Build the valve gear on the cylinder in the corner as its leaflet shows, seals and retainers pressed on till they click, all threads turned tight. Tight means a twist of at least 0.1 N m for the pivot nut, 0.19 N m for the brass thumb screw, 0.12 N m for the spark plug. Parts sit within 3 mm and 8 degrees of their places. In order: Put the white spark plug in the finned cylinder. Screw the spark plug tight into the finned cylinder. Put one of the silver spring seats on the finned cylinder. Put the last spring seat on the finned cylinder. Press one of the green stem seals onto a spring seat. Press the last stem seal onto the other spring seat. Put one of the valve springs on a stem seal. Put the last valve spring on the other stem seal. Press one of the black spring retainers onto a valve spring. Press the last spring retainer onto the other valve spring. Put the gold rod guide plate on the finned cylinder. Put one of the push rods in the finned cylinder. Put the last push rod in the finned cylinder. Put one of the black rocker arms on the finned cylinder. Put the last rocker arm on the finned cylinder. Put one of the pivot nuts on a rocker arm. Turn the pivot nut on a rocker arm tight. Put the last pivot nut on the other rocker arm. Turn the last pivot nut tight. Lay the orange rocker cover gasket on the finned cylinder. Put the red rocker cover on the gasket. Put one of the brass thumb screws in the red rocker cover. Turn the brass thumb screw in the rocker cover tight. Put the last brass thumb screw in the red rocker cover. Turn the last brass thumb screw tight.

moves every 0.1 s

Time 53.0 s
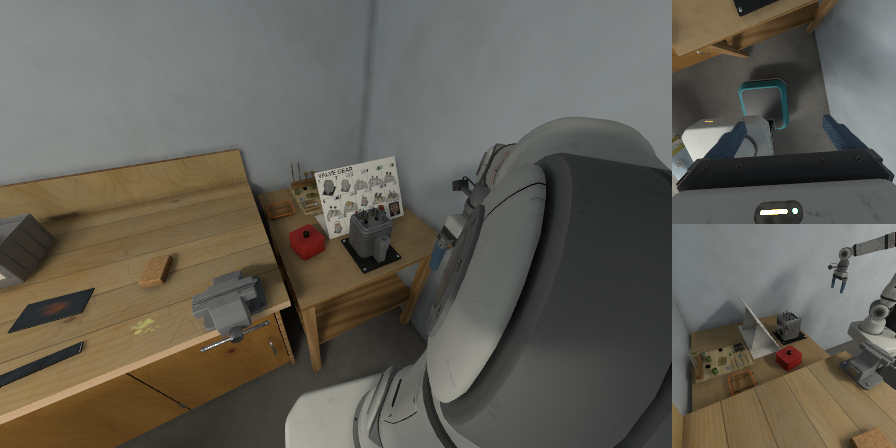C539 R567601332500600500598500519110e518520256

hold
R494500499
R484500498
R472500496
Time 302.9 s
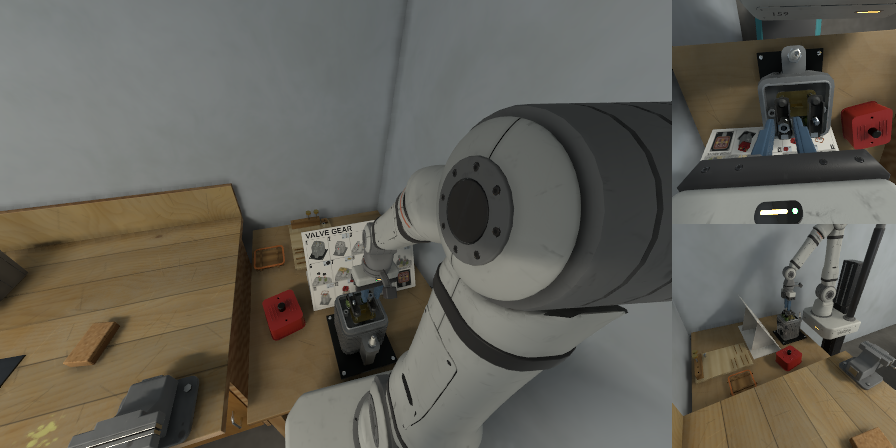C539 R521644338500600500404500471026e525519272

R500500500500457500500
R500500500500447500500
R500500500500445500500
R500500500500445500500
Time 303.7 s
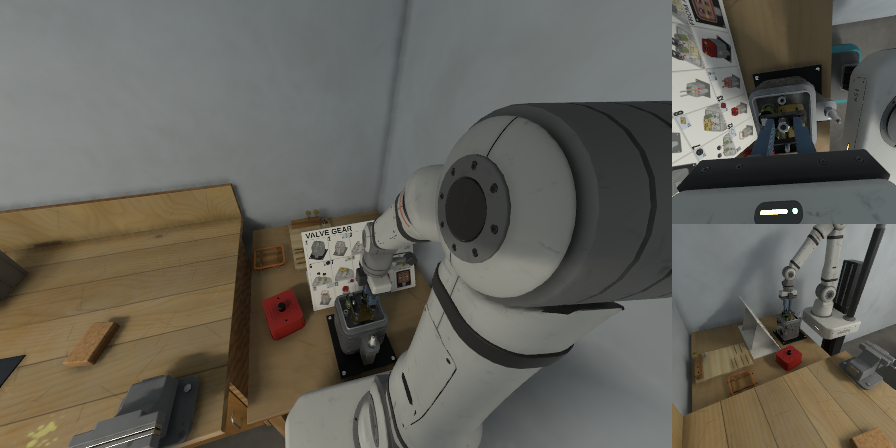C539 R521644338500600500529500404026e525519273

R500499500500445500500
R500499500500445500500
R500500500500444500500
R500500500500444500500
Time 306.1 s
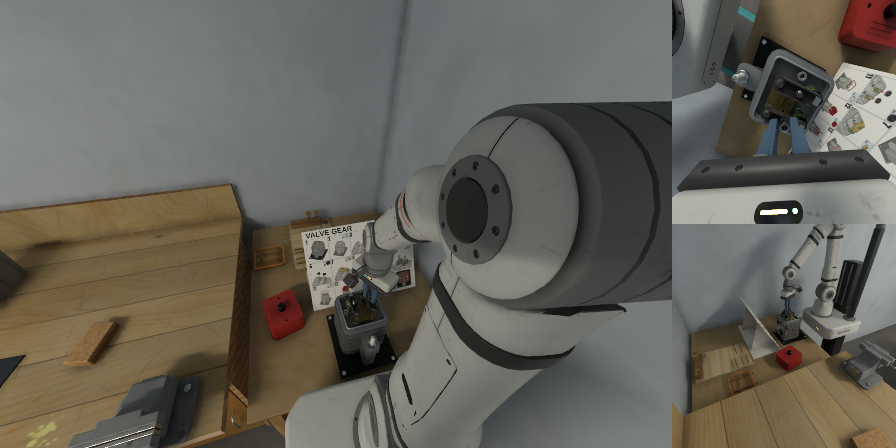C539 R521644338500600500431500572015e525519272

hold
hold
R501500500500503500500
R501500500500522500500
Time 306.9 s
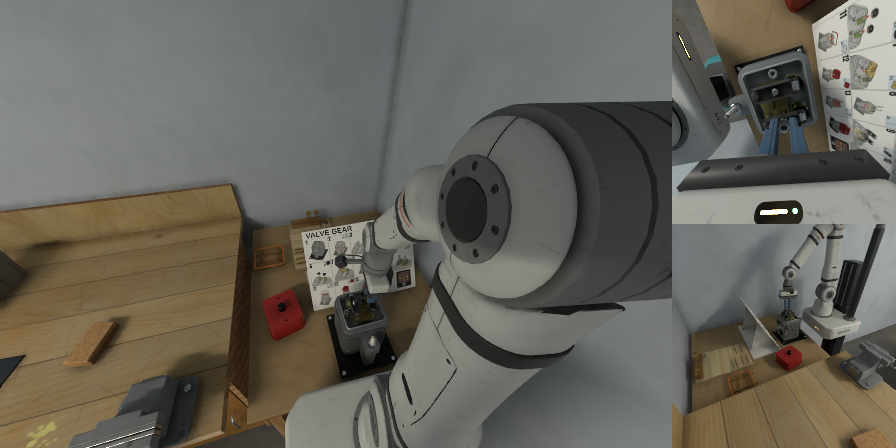C539 R521644338500600500504500600014e525519272

R501500499500556500500
R501500499499556500500
R501500499499556500500
R501500498499556500500
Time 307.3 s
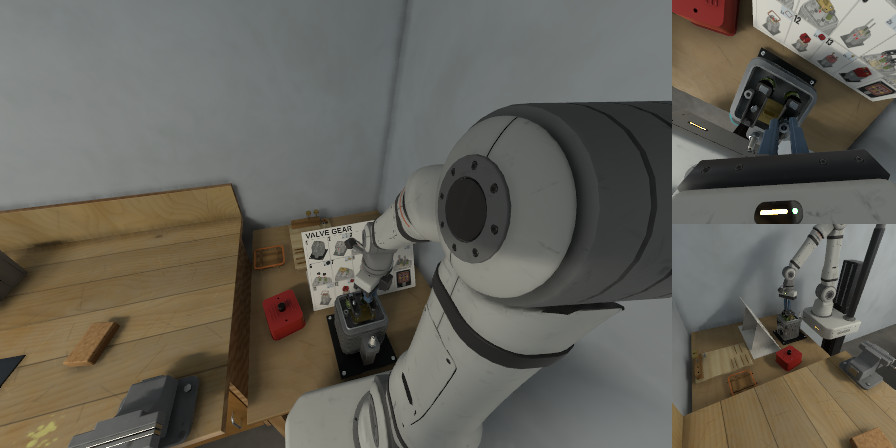C539 R521644338500600500575500567014e525519273

R501500498499556500500
R501500498499556500500
R501499498499556500500
R501499498499556501500
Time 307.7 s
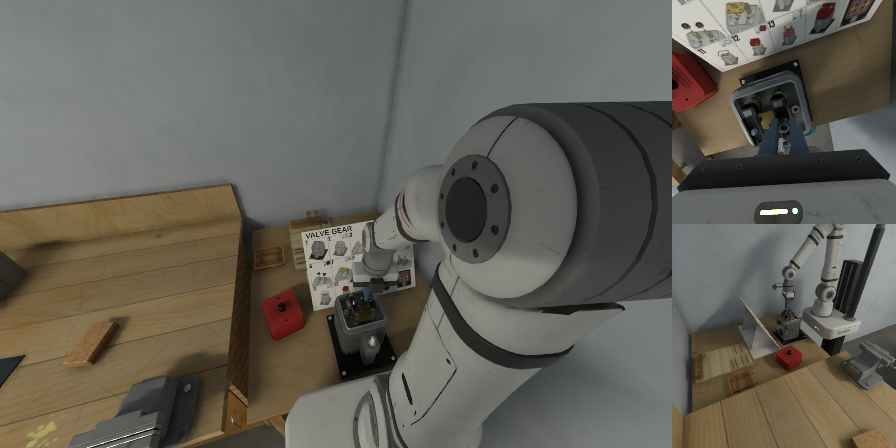C539 R521644338500600500600500492014e525519272

R500499498499556501500
R500499498499556500500
R500499498499556500500
R500499498499556501500
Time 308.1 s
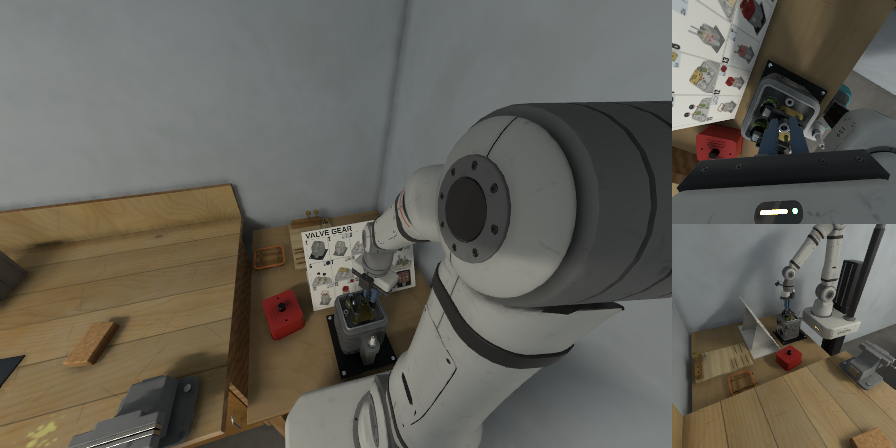C539 R521644338500600500563500423014e525519272

R500499498499556501500
R500499498499556500500
R499499499500556500500
R499499499500556500500
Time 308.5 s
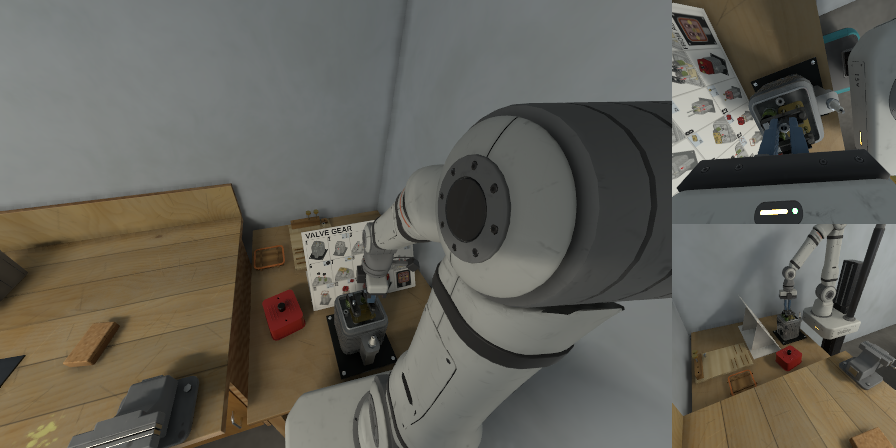C539 R521644338500600500488500401014e525519273

R499499499500556500500
R499499499500556501500
R499499499500556501500
R500499499500556501500
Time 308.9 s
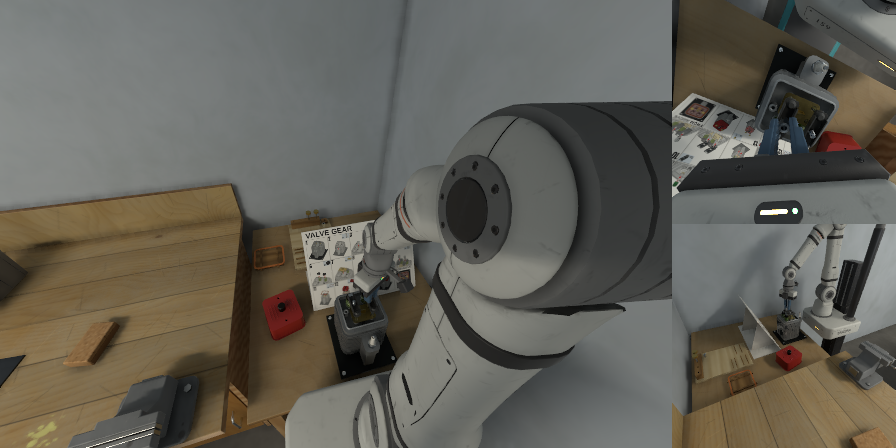C539 R521644338500600500420500440014e525519272

R500499500499552500500
R500499500499533500500
hold
R500499500500502500500
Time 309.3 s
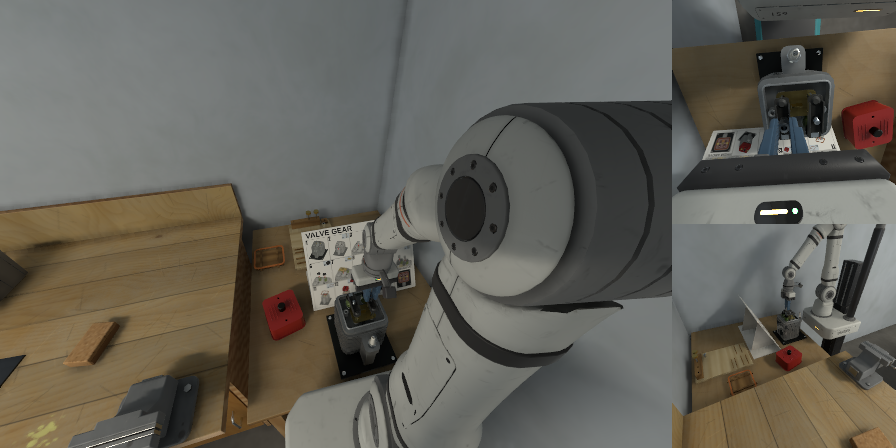C539 R521644338500600500403500476014e525519273

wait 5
R500498500
hold
hold
R500498500500500500512
hold
hold
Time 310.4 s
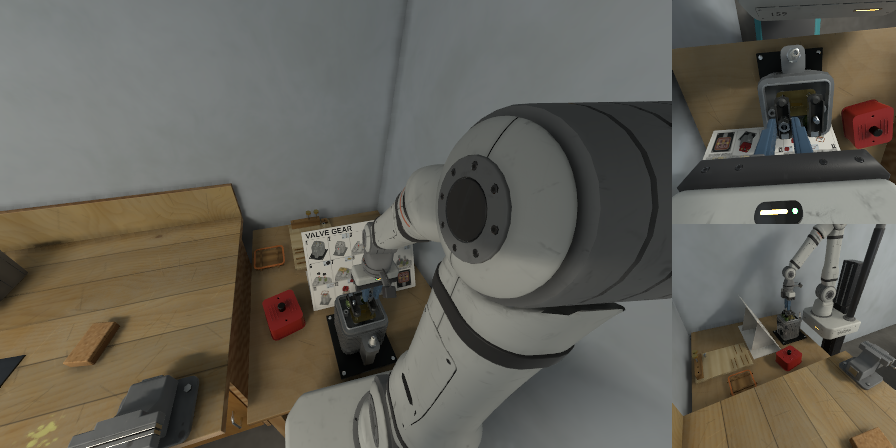C539 R521644338500600500403500476025e525519272

hold
R500500500500488500500
R500500500500466500500
R500500500500451500500
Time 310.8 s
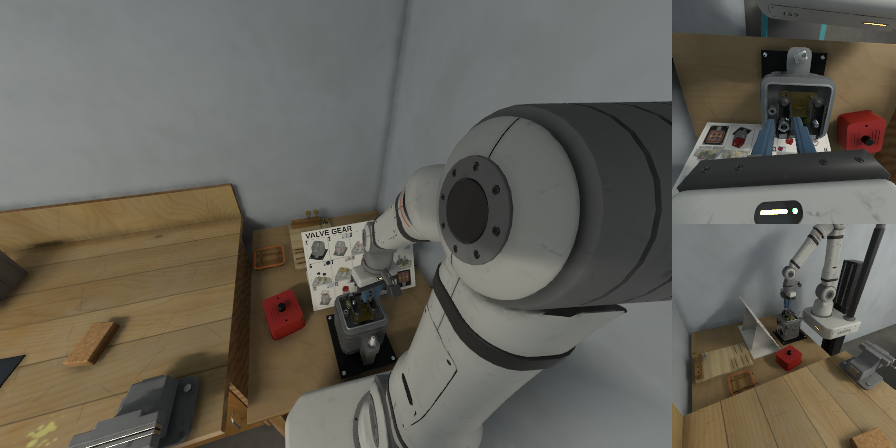C539 R521644338500600500411500455026e525519272

R500500500500446500500
R500500500500445500500
R500500500500444500500
R500500500500444500500
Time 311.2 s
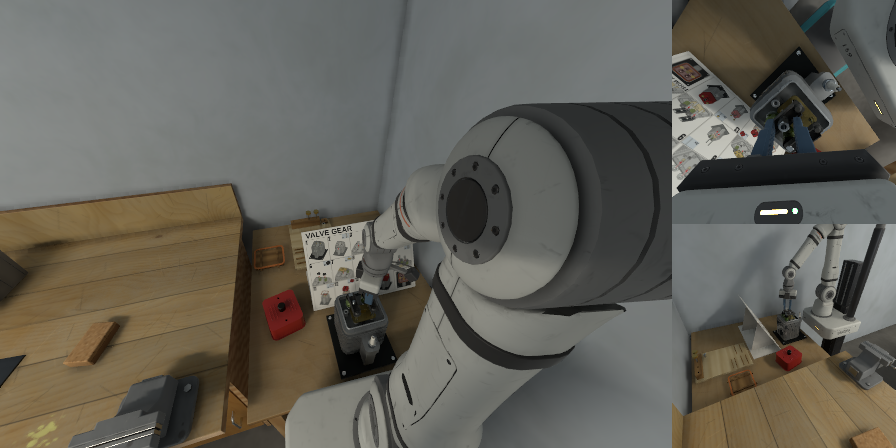C539 R521644338500600500470500405026e525519272

R500500500500445500500
R500500499500445500500
R500500499500445500500
R500500500500445500500
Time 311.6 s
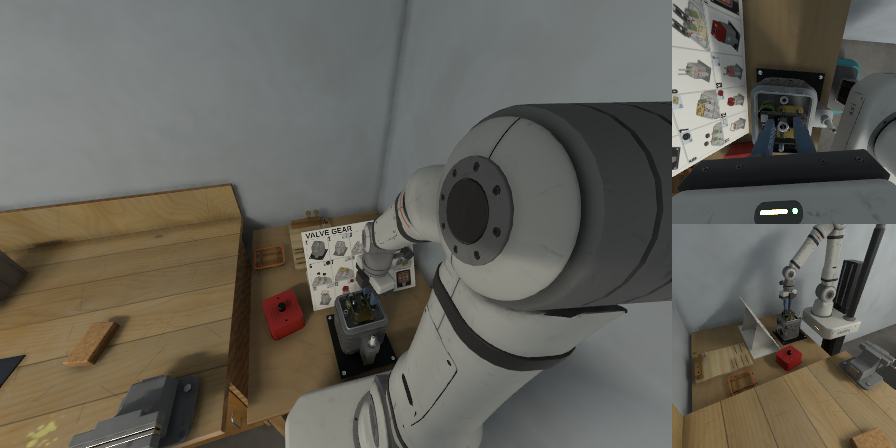C539 R521644338500600500548500412026e525519272

R500500501500445500500
R500500500500445500500
R500499500500445500500
R500499500500445500500
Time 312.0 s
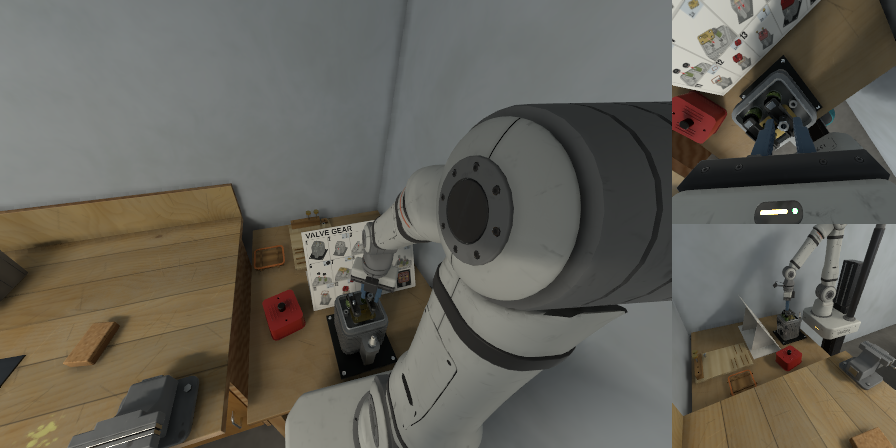C539 R521644338500600500596500473026e525519272

R500500500500445500500
R500500500500445500500
R500500500500445500500
R500500500500445500500
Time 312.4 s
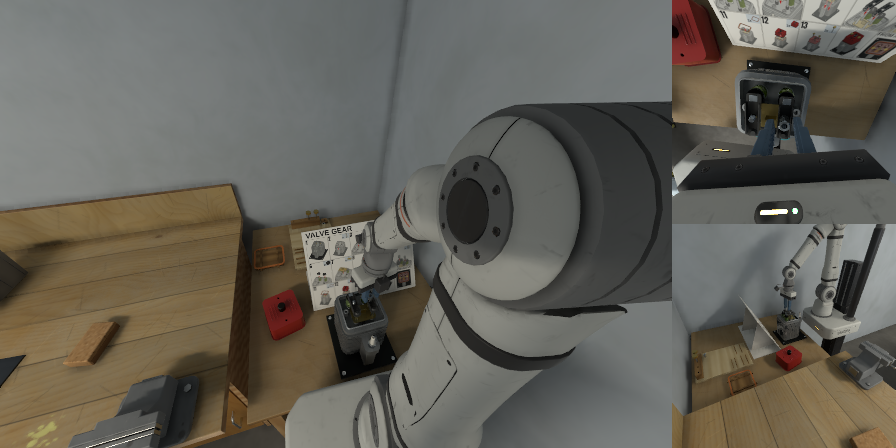C539 R521644338500600500586500551026e525519272

R501500500500445500500
R501500500500445500500
R500500500501445500500
R500500500501444500500
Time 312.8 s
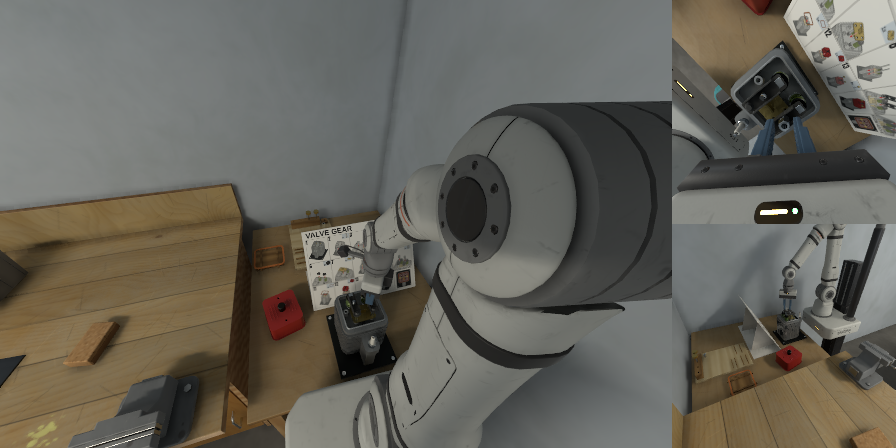C539 R521644338500600500523500597026e525519272

R500499500500444500500
R500500500500445500500
R500500500500445500500
R500500499500457500500
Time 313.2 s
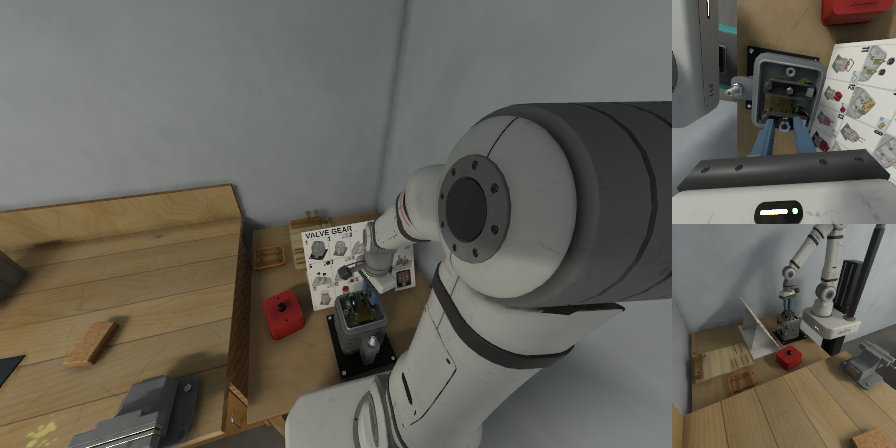C539 R521644338500600500454500589026e525519272

R500500500501478500500
R500500500
R500499500500500500500
R500499500500501500474
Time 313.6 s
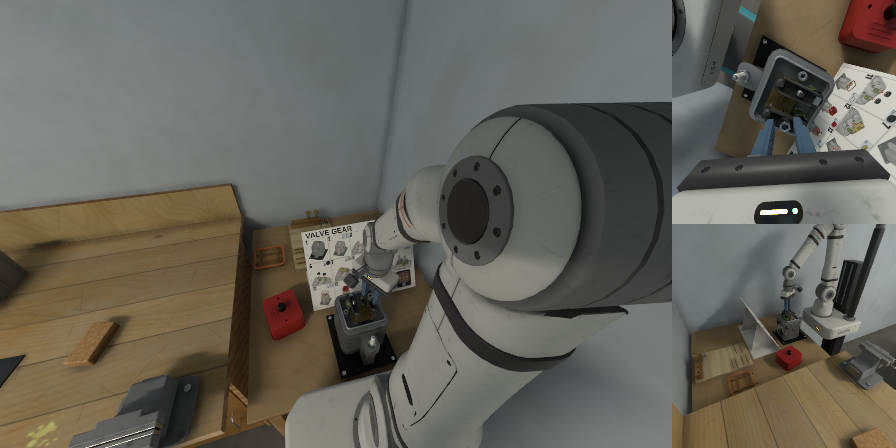C539 R521644338500600500430500572026e525519272

hold
R500500500500500500500
hold
hold
